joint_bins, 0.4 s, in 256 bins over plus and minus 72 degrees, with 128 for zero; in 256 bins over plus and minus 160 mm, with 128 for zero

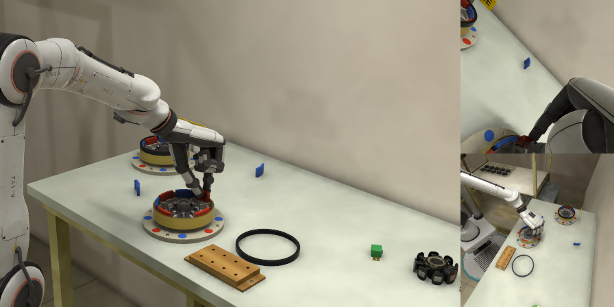R joints -42 2 114 -59 42 43, 550 310 920, 16 -17 -97, 95 30 11, 0, tips 22 56 176, 24 79 178, 9 64 90, -15 61 79, -31 59 72. Torso joints 371. Base. Camera 12 -907 1544, 41 83 -37, 90 -43 4

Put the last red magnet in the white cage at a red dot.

128 128 129 127 127 130 0 128 128 128 128 128 128 128 128 128 128 128 128 128 128 128 128 128 128 128
